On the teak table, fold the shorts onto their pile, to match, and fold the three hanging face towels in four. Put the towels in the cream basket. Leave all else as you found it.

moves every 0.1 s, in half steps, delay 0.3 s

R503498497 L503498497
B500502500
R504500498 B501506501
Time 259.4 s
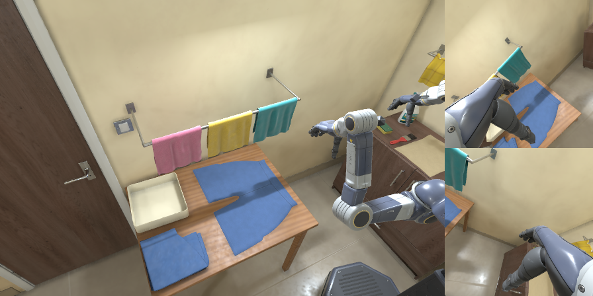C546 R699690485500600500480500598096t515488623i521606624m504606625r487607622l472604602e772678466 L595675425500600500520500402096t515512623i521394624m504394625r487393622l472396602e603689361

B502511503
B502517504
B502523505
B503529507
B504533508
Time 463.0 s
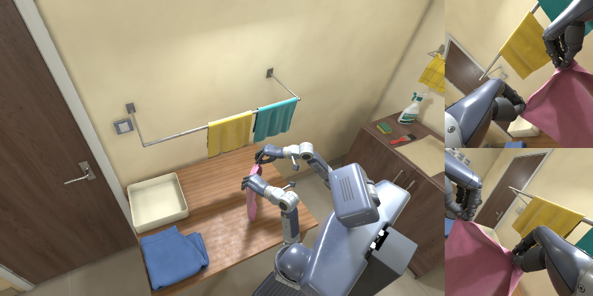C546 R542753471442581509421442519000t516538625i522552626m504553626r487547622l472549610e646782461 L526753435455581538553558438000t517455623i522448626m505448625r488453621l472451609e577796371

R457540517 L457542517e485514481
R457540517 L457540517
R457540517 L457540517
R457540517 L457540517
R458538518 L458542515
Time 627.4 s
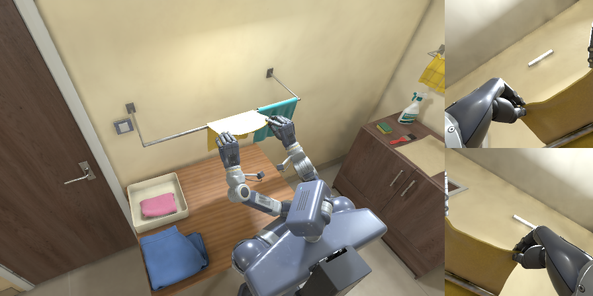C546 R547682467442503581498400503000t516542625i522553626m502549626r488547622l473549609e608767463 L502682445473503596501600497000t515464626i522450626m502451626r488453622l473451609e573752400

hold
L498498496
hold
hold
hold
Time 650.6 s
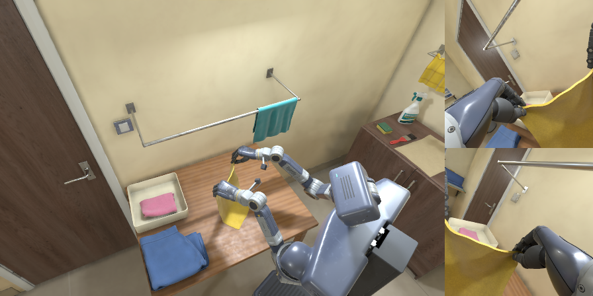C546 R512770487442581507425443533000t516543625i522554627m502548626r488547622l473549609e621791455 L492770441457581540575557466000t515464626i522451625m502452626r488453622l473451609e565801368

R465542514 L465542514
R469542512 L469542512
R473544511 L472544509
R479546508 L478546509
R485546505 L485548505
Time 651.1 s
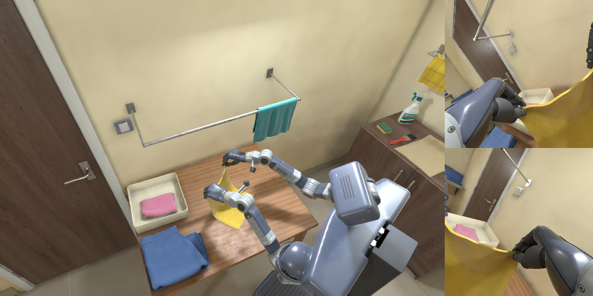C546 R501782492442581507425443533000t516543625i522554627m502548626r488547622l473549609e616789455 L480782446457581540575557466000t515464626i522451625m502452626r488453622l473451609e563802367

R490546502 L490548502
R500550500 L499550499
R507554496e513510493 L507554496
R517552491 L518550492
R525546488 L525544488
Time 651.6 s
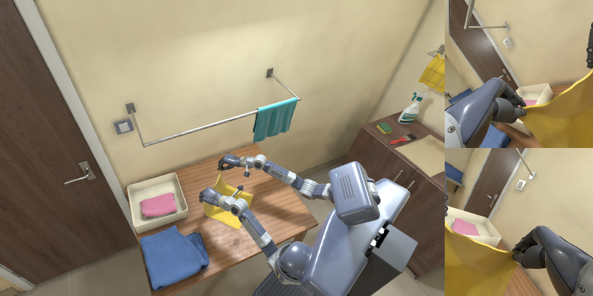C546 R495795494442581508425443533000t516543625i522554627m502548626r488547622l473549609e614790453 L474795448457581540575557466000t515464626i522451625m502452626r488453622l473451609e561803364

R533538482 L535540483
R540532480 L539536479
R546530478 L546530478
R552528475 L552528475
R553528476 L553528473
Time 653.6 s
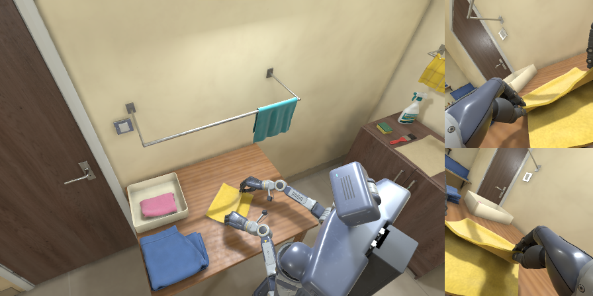C546 R527828480442581508425443533000t516543625i522554627m502548626r488547622l473549609e637808421 L507828434456581540575557466000t515464626i522451625m502452626r488453622l473451609e557809326

R503498500
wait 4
R504500498 L504500498
R508504497 L508504497
R517508497 L515510495
R522512494 L522514494
R525516494 L528516494
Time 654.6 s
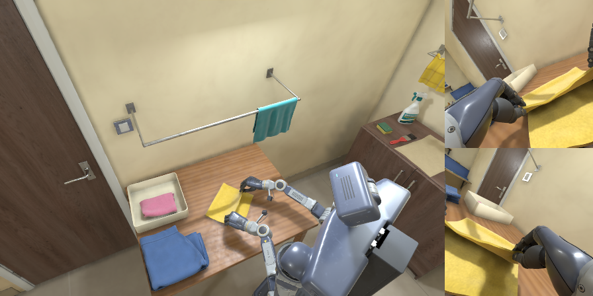C546 R528828480442581508425443533000t516543625i522554627m502548626r488547622l473549609e637808420 L507828434456581540575557466000t515464626i522451625m502452626r488453622l473451609e557809325

R527518495 L529516492
R530518495 L531518493
R530518495500498500500 L530518495500498500500
R528518496 L527518495
R524516495 L524516495
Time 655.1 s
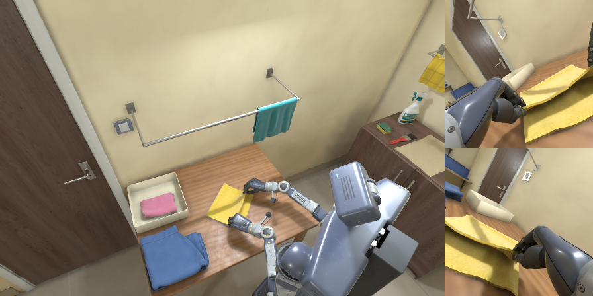C546 R534832479441581508425442534000t516543625i522554627m502548626r488547622l473549609e638809414 L513832432456581540575557466000t515464626i522451625m502452626r488453622l473451609e555809323

R518510495 L518510495
R511506497 L513506495
hold
hold
hold
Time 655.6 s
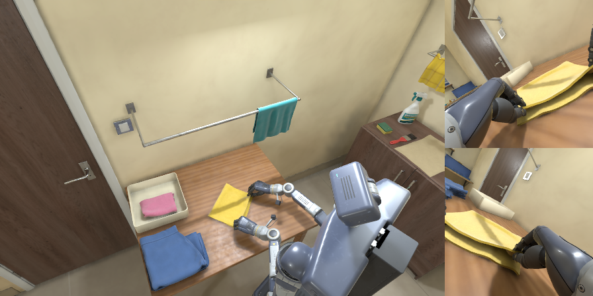C546 R540836478441581508425442533000t516543625i522554627m502548626r488547622l473549609e637810408 L519836431456581539575557467000t515464626i522451625m502452626r488453622l473451609e554809323

hold
hold
L501498501
hold
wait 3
R506496497t503531483i497480491m502492495r500503500l499503501 L504496496t504462481i497518491m503509494r499497500l499497501
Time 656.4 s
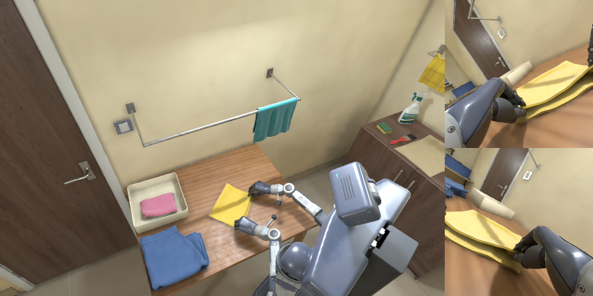C546 R541837478441581508425442533000t516543625i522554627m502548626r488547622l473549609e637810407 L520837431456581539575557466000t515464626i522451625m502452626r488453622l473451609e554809323

R508494497t500510494i498496497m501505499r500508500l497510501 L507494496t502483492i499499499m502495498r499491501l498491501
R508494494t499486500i499512500m501518500r499517501l499519501 L510494495t500506498i499485501m500482500r499481501l499481501
R508494494t499479500i499515499m501518500r500519500l500517500 L510494495t500514499i499482501m501483500r499479500l500480500
R507494496t499476500i499516498m502516499r501513500 L507494496t500518500i499481499m501485499r501485500
R508494497t500488500i500508499m501509500r501509500l501507499 L507494496t500511501i500490499m501492500r501493499l501493499
R510494495t500497500m500504500r500505500l501505499 L508494494t500503500
R508494494 L507494496i501500500
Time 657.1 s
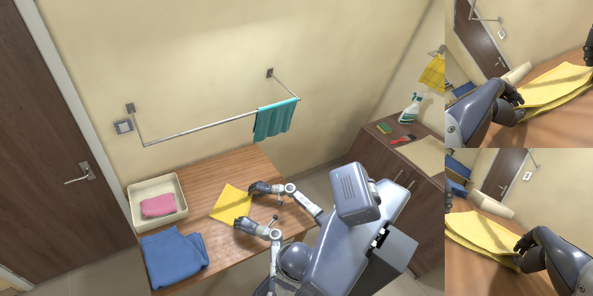C546 R542836477441581508425442533015t515533624i521564626m503563625r487562622l471566610e637810405 L522835431456581539575557466015t515468624i521438626m503437626r486436622l471433610e554809323

Ri500499500 L504496496t500499500i500501500
R501498499
hold
hold
R504494498500500497500t500495500i500505500m500505500r500505500l500505500 L504494498499498499500t500504500i500496500m500496500r500495500l500496500
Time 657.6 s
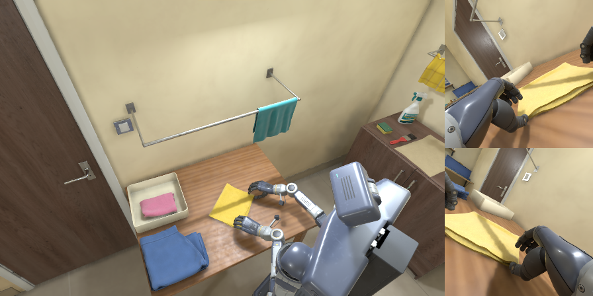C546 R544834477441581508425442533034t515522624i521572625m504571625r488572622l472573609e636810403 L523834430456581539575557466034t515478624i521429625m504429626r487429621l472427609e553809322

R508486494500502494500t500487500i500513500m500514500r500513500l500514500 L510488495494498497500t500512500i500487500m500487500r500487500l500487500
R514474491501502490500t500482500i500518500m500518500r500515500l500517499 L515476493491498495500t500519500i500481500m500483500r500482500l501485500
R515466490501504487500t500486500i500514500r500514500 L517466491490496490500m500486500r500486500
R511454494500506483500m500507500 L508454494490498488500
R504446496497506480500l500502500 L499446499488502486500l500497499
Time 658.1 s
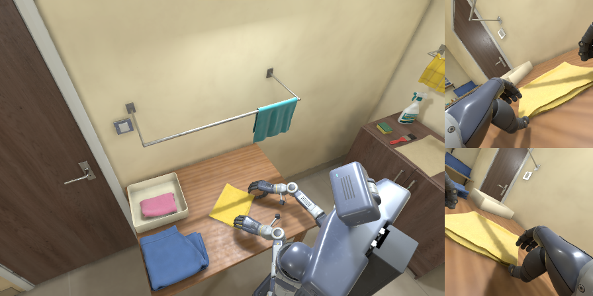C546 R545833476444582508424445534052t515514624i521580625m504581625r488581622l472584610e636810402 L524833429457582536576555466050t515485625i521420625m504420626r487420622l472417610e554809323

R499444499497508480500 L490444502488504483500r500499500
R496444502494512480500 L485444505488508483500
R493442502492514482500e511496579 L475442506488510483500
R492442503491516483500e507490592 L468442511488514483500l500499500
R490446505488518483500e497482599 L458444515490516482500e535494574
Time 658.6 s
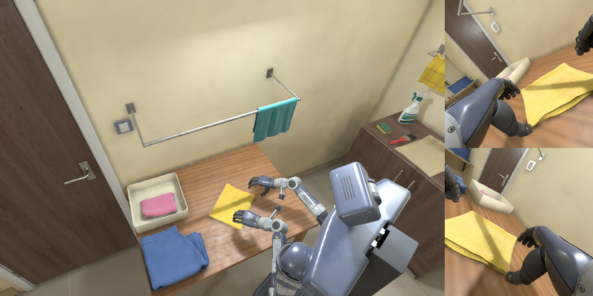C546 R547820475459591509418459539073t515503624i521591625m504591625r487591622l472592608e637810405 L525820429469591528582541460073t515497624i521409625m504410626r487409622l473408608e557810328

R486446506487518485500 L450448518491518483500
R485452507488516489500 L448454520494520486500
R485462507491514492500 L449462516495516490500
R487474505493510493500 L464474512497512494500
R493482502494506497500 L478484506498508496500
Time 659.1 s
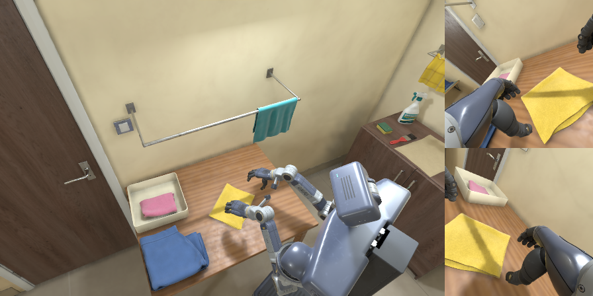C546 R545805477475597505420476555073t515503624i521591625m504591625r487591622l472591609e637806429 L515806433488597522580522445073t515498624i521409625m504410626r487409622l473408608e564809345

R499490499497504500500 L490492502
hold
hold
hold
hold
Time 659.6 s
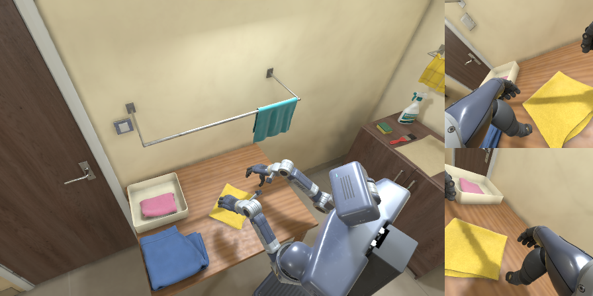C546 R543801478479598502424483562073t515503624i521591625m504591625r487591622l472591609e633802441 L508801436495598520576517438073t515497624i521409625m504410626r487409622l473408608e565805359

hold
R500500497
hold
R500500497
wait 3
B501502499
B503508496
B506517491
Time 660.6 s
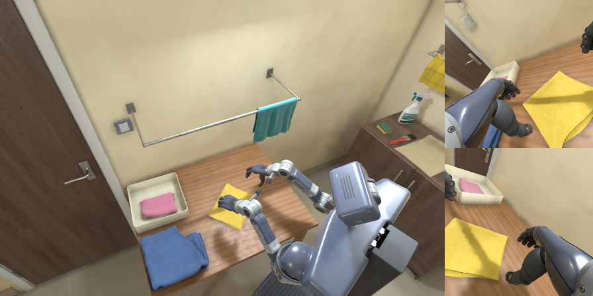C546 R542801478479598502424482562073t515503624i521591625m504591625r487591622l472591609e633802440 L508801436495598520576517438073t515497624i521409625m504410626r487409622l473408608e565805359

B510526486
B514535482
B517543479
B519549476
B521554473
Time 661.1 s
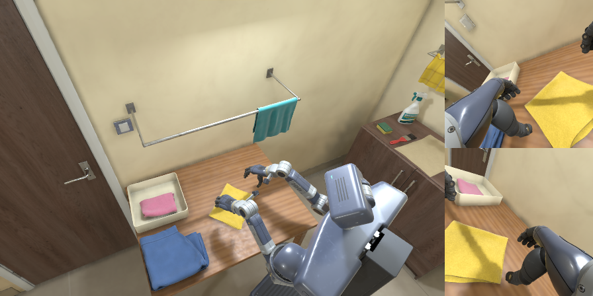C546 R538801477479598502426482564073t515503624i521591625m504591625r487591622l472591609e628802437 L503801436495598521574517435073t515497624i521409625m504410626r487409622l473408608e558805358

B523558470
B525561468
B525563467
B526564467
B525563468
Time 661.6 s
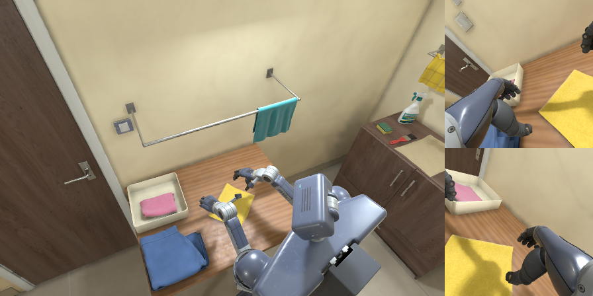C546 R522801473479598505432482572073t515503624i521591625m504591625r487591622l472591609e609802425 L482801435497598521567517428073t515497624i521409625m504410626r487409622l473408608e531805352

L500498497 B524561469
B523558471
B521553473
B519547476
B516540479
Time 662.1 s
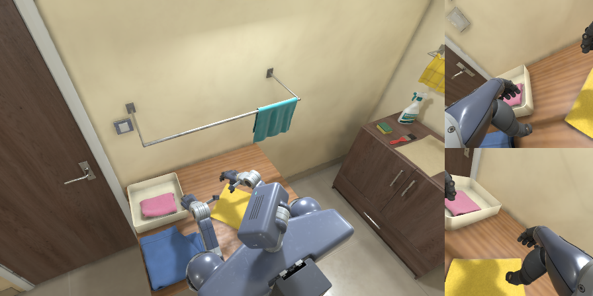C546 R502801470480598507442482579073t515503624i521591625m504591625r487591622l472591609e582802411 L458801437500598521558517421073t515497624i521409625m504410626r487409622l473408608e497805349

B513533483
B509525488
B506516492
hold
hold
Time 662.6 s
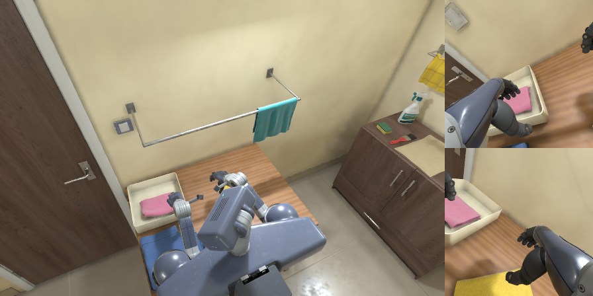C546 R488801469481598509448482584073t515503624i521591625m504591625r487591622l472591609e563802404 L442801440502598521552517416073t515497624i521409625m504410626r487409622l473408608e472805350

hold
hold
hold
hold
R503500494500502500500 L503500500500502500500
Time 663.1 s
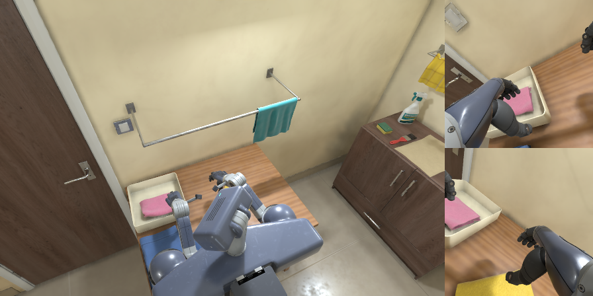C546 R488801469481598509449482584073t515503624i521591625m504591625r487591622l472591609e560802403 L441801441502598521551517416073t515497624i521409625m504410626r487409622l473408608e468805350

R511502491500504500500 L509502503500506500500
R519504485499508499500 L516506507500514500500
R525508480499510499500 L521510509499520499500
R532512472499514499500 L530514515497524500500
R539514471497518497500 L537516519497530500500
